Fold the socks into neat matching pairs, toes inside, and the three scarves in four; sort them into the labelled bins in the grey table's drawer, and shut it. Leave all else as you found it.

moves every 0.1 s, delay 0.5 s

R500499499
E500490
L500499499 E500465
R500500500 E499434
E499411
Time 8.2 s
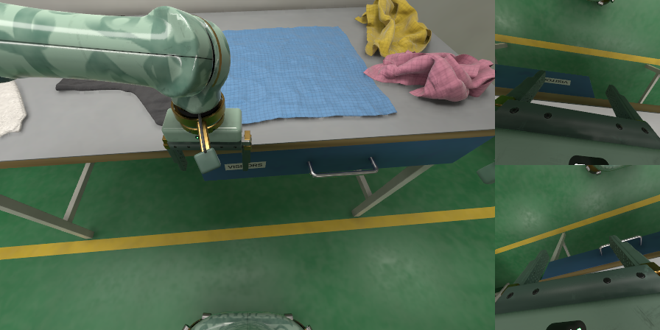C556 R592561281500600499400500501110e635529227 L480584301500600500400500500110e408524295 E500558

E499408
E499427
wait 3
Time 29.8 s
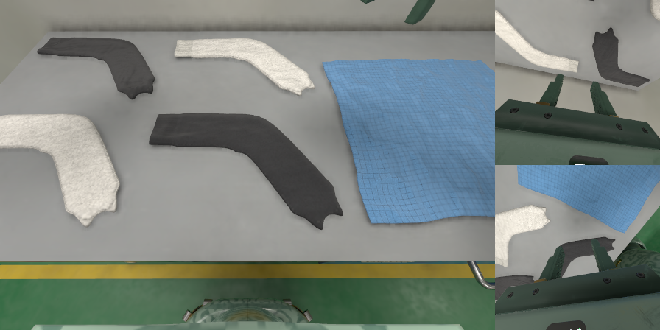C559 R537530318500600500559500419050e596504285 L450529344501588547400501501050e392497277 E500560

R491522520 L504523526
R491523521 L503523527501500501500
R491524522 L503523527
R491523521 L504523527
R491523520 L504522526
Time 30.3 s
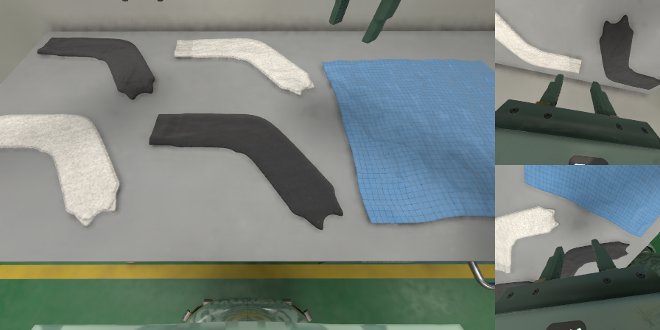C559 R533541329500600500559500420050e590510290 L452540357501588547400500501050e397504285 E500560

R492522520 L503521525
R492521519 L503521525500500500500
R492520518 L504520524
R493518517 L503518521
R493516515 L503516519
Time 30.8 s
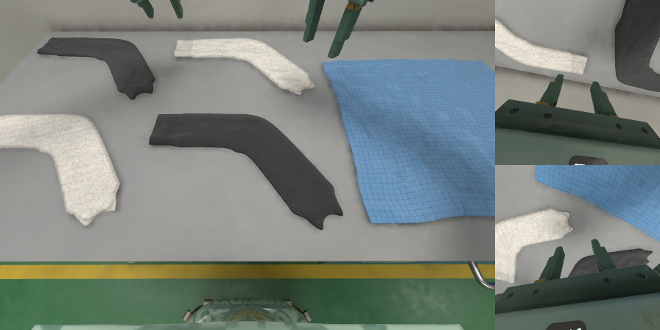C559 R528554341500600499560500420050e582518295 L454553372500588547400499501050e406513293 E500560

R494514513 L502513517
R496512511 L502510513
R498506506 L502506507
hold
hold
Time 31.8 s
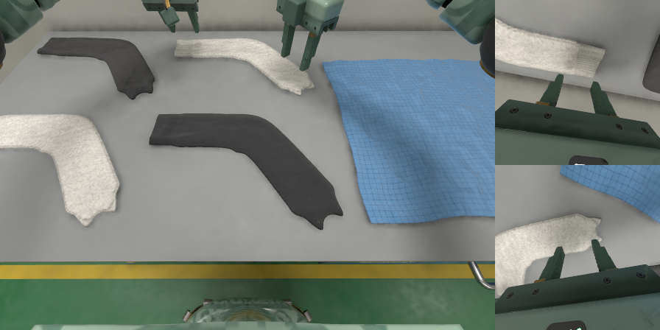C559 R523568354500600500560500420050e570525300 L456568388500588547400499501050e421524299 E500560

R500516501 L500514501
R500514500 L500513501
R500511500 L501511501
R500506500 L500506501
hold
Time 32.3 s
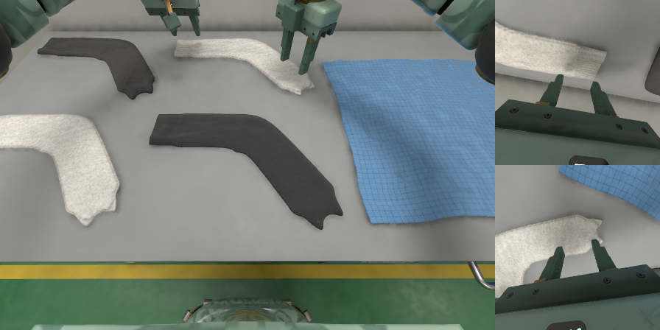C559 R523573354500600500560500420050e571527300 L456572389500588547400499501050e422526300 E500560

L500499499
hold
hold
R500500499 L500501499
R500502499 L500502499
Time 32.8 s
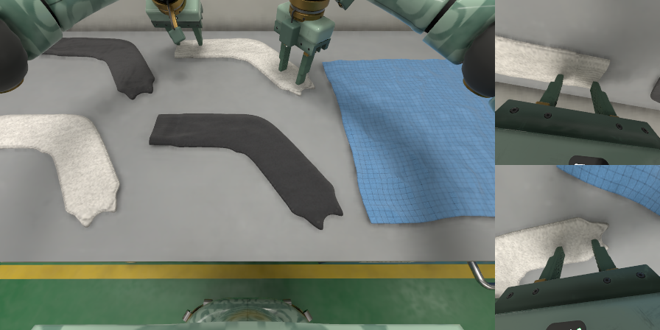C559 R523578355500600500560500420050e571531300 L456577390500588547400499501050e423529300 E500560

R500503499 L500502499
R500502499 L500502499
R500501499 L500502499
R500502500 L500503499
R500502500 L500503500
R500502499 L500503500
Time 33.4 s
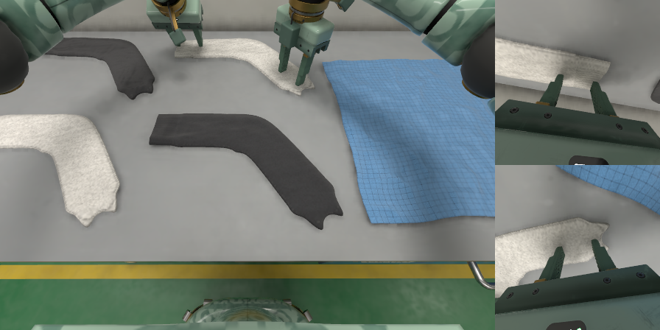C559 R523579355500600500560500420050e571531300 L456578390500588547400499501050e422529300 E500560

R500503499
R500503500
R500504500
hold
R500503499
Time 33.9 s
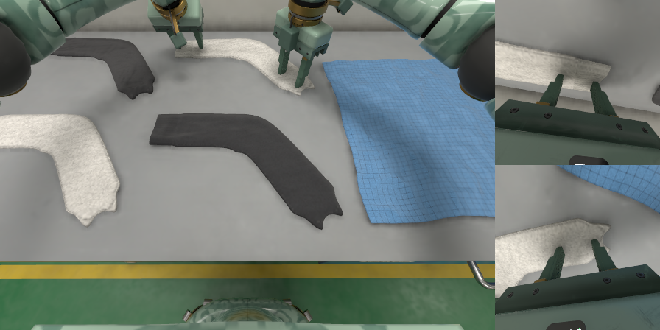C559 R523580355500600500560500420050e571532300 L456579390500588547400499501050e422530300 E500560

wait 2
R499503500500500500492 L500503500500500500492
R499503501 L501503500
R498502502500500501490 L502503500499500500494
R498502502 L503503500
R498503502500500500492 L504503500500500500495
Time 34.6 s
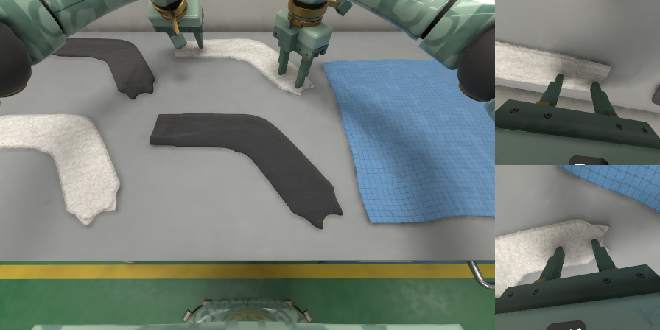C559 R523580355500600500560500420050e571532300 L456579390500588547400499501050e422530300 E500560

R498503503 L504503500500500500500
R498503503500500500496 L504503499500500500495
R497502503 L505503499
R497503503500500500494 L504503500499500500494
R498503503 L505503500
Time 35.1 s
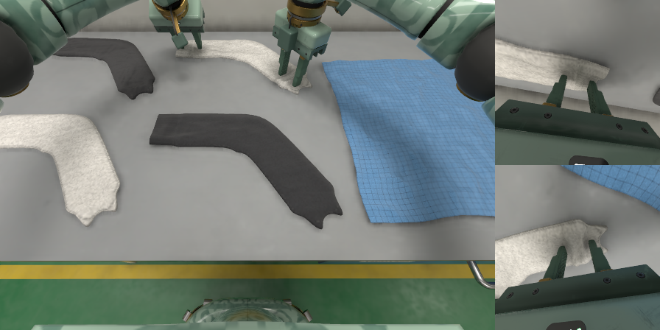C559 R522580356500600500560500420033e569532300 L457579390500588547400499501033e423530301 E500560

R498502503500500501495 L504503500499500500496
R498503504 L504503500
R498503503500500500495 L504503500500501500493
R498503503 L504503500
R498503503500500500495 L503503500500500500497
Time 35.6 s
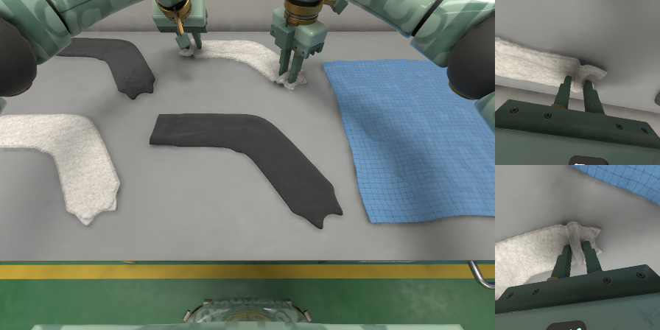C559 R521580357500600500560500420023e567532301 L459579390499588547400499500022e424530301 E500560

R497502503 L505503500
R498503503500499500495 L505503500499500500495
R498503503 L504504500499500499495
R498503503 L504504500
L503503500
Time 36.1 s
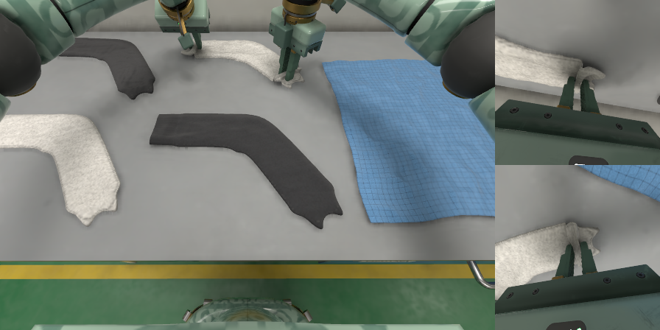C559 R520580358500600500559500420008e565532301 L460579390499588548400499501010e425530301 E500560

L503503500
hold
hold
hold
R500496501 L502496500
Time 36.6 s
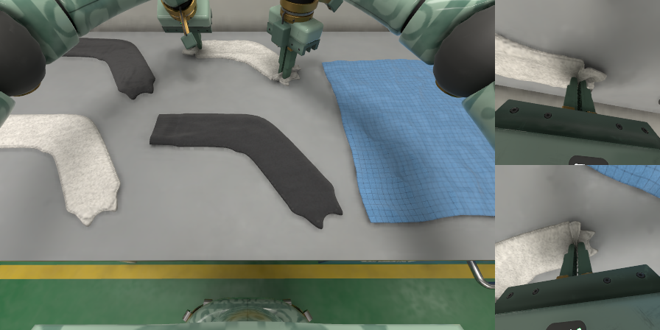C559 R519580359500600500560500420004e563531301 L461579390500588547400499500003e427530301 E500560

R499488501 L502489500
R500482499 L501482499
R500478497 L500478498
R500477498 L500477498
R500477498 L500477498
R500475497 L500476497
R500474496 L500474497
R500473495 L500473494498500501500
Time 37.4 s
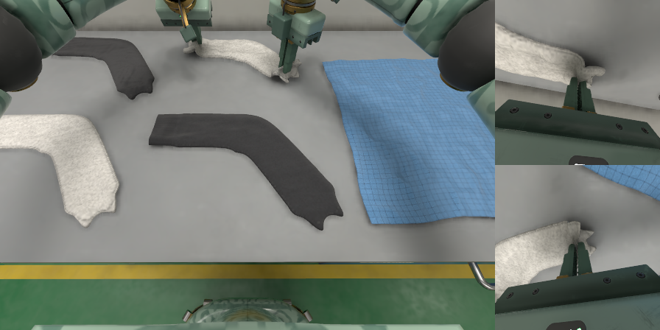C559 R519575359500600500560500420004e562527301 L462574390500588547400500500003e427527301 E500560

R499472493 L500471492496500501500
R499469488 L500470487495501500500
R500469483 L500470483495501500500
R500473480 L499474480494500500500
R501478479 L500479477493500500500
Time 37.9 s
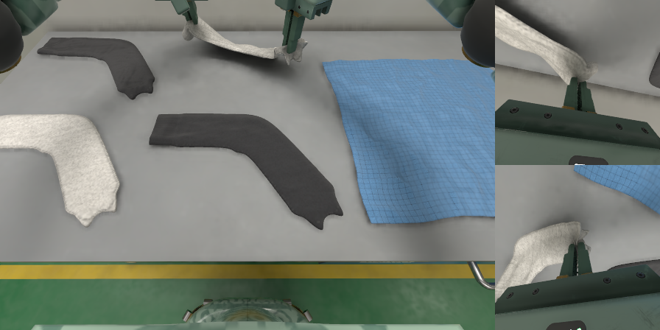C559 R519561358500600500560500420004e562518300 L462560388500589546400500500003e428520300 E500560

R501485478 L500486476493500500500e491487495
R500491477 L500492475493500500500
R500495476 L499496474493500500500
R500495475 L499497473492500500500
R500496473 L500497472492500500500
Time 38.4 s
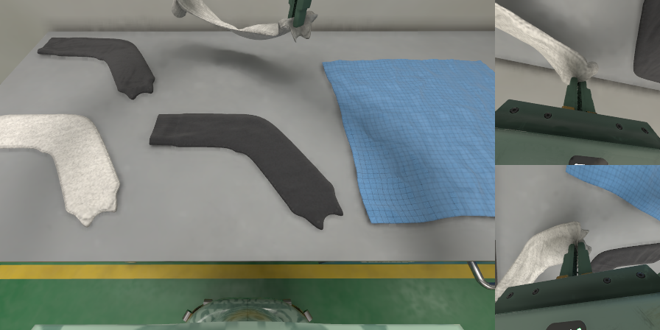C559 R519546350500600500560500420004e567510297 L462545380500593537400500501003e427512298 E500560

R500497473 L500498471493500500500
R500497473 L500499471493500500500
R500498473e511504498 L499499472493500500500
R500498475e509506499 L499499473494500500500
R500499477 L500500474494500500500
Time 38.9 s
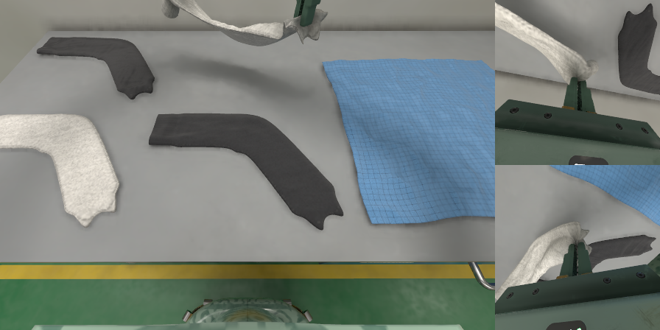C559 R519542337500600500560500420004e576509295 L462541366500597525400500502003e420507295 E500560

R499499478 L500500477495499500500
R500499481 L500500480496499500500
R500500488 L500500487497500500500
R500500496
hold
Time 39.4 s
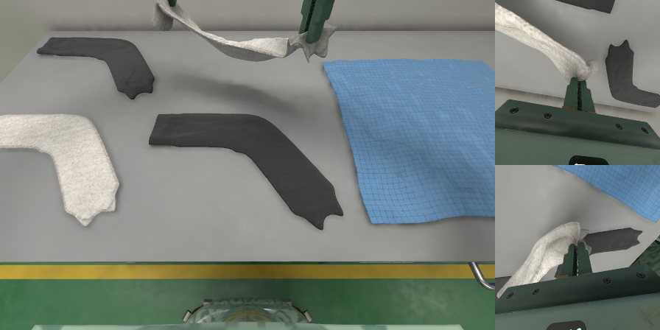C559 R519541323500600500559501420004e582511294 L462540351500599514400500502003e413504292 E500560

hold
hold
hold
hold
hold
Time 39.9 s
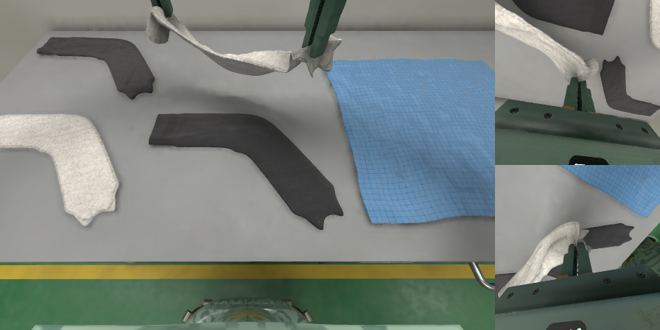C559 R519541316500600500560500420004e584511293 L462540344500600509400500501003e411503291 E500560

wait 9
B500504500
B500512500
L498499499 B500523500
R498499499500499499500 B501533500
B501541499
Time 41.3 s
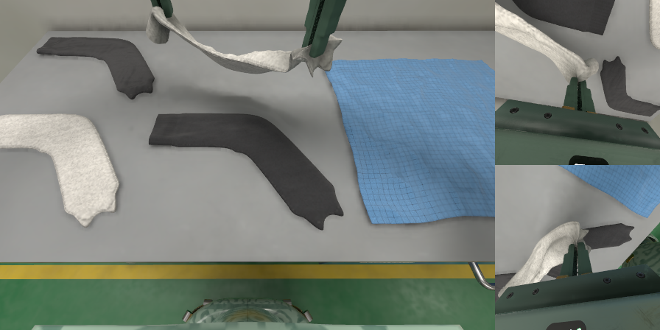C559 R519541317500600500560500420004e584511293 L462540344500600509400500501003e411503291 E500560

B501549499
B501555500
B501560500
B501564499
B501567499
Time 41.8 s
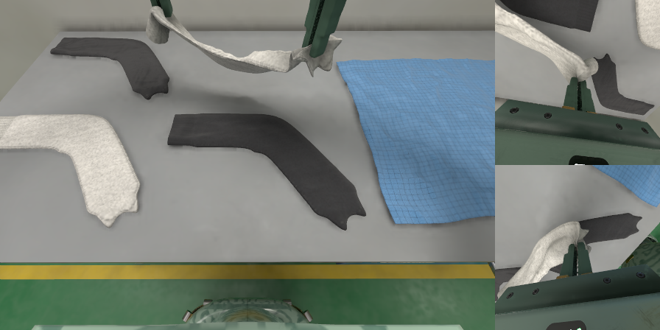C559 R519541317500600500560500420004e583511293 L462540344500600509400500501003e411503291 E500560

B501567500
B501565500
B501562499
B501558499
B500552500
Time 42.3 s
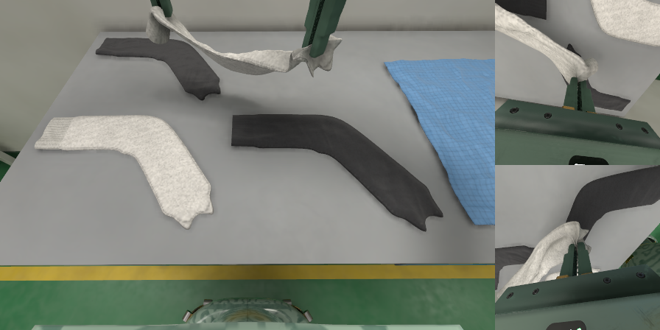C559 R519541317500600500560500420004e583511293 L462540344500600509400500501003e411503291 E500560

B500544500
B501536500
B501527500
B500517500
B500508500
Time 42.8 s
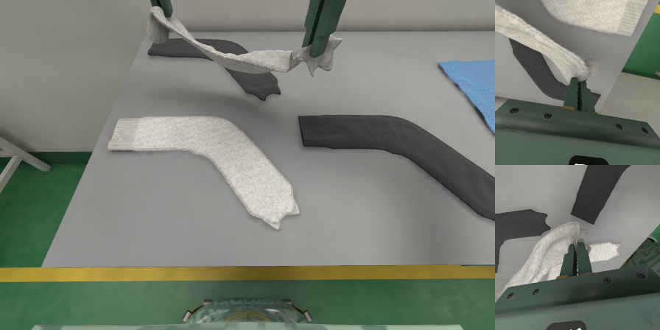C559 R519541317500600500560500420004e584511293 L462540344500600509400500501003e411503291 E500560

hold
hold
hold
hold
hold
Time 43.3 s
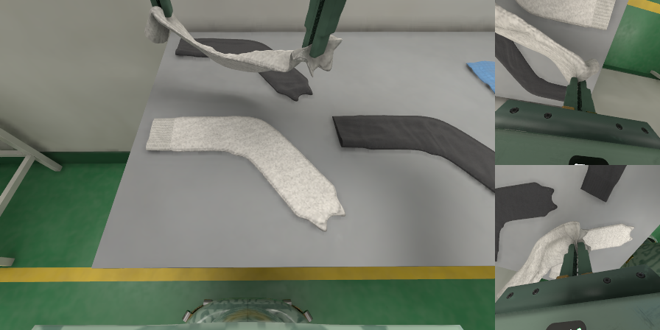C559 R519541317500600500560500420004e584511293 L462540344500600509400500501003e411503291 E500560

hold
hold
hold
hold
hold
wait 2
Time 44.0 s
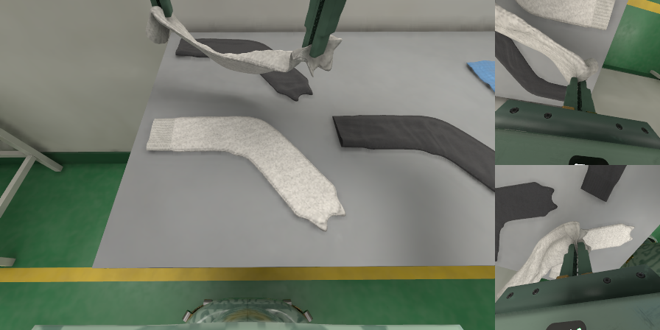C559 R519541317500600500560500420004e584511293 L462540344500600509400500501003e411503291 E500560

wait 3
R501501495 L500501495501500500500
R503503491 L500503491503500500500
R503504488 L500503490504500500500
R503505487 L500504489504500500500
R504506487 L500506488505500500500
R504507486 L500507487505500500500
R503508484 L500507487505500500500
R503509484 L499508487505500500500
R503510484 L499509486506500500500
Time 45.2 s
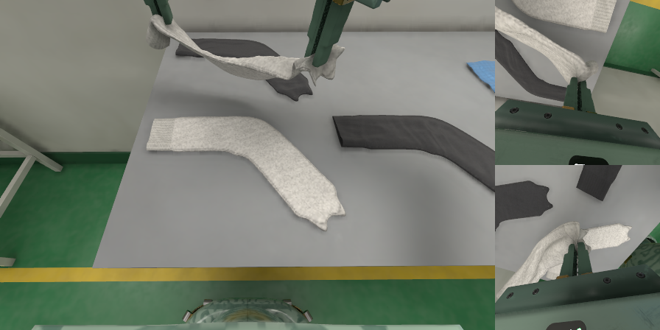C559 R520543312500600500560500420004e586513293 L462542340500599514400500501003e406503289 E500560

R503511484 L500510486506500499500
R502511484 L500511487506500499500
R502512485 L499511487506500500500
R501513485 L499512487506499500500
R501513485 L499512488506499500500
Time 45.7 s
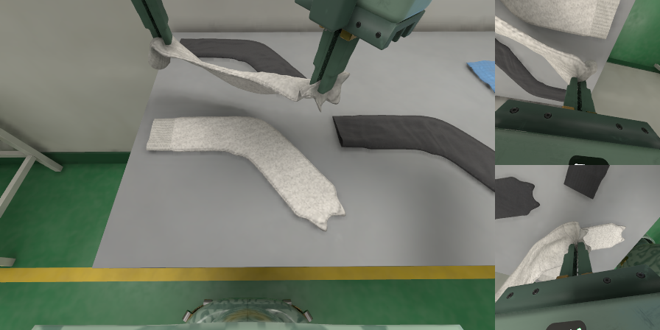C559 R522548304500600500560500420004e590518292 L461547333500597525400500501003e399505286 E500560

R500514485 L499513489505500500500
R500514486 L498514489505500500500
R499515487 L497515490504500500500
R498516487499500499500 L497515490504500500500
R498516488 L497515491504500500500
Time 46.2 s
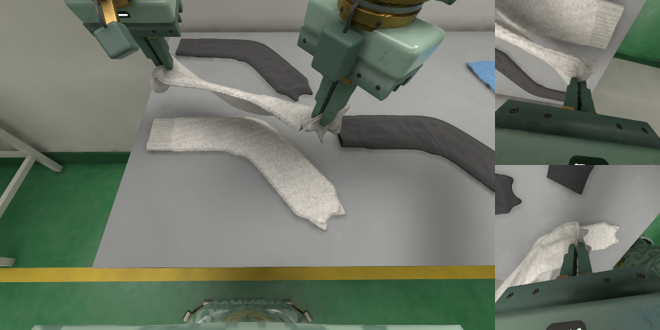C559 R523555296500600500560500420004e592524292 L461554327500593536400500500003e393508284 E500560

R498516489 L497515491503500500500
R498515490 L498515491503500500500
R498514491 L499514492
R497514492 L501514492
R497513493 L502513492
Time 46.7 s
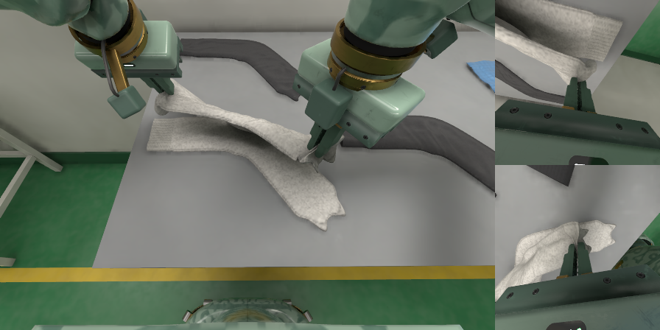C559 R522564289500600500560499420004e592531293 L460562321500590544400500500003e389513282 E500560

R496511494 L503511492
R496510494 L503511492
R497510495 L503510493
R498508497 L503507495
R498504498 L502504497
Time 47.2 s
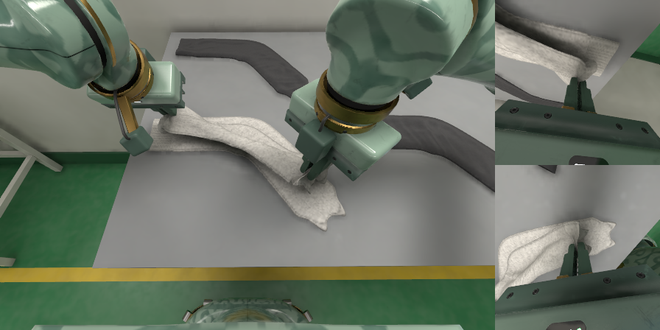C559 R521572284500600499561500420004e590538293 L460571317500588547400500500003e388517283 E500560

hold
hold
hold
L500499499501500500500
hold
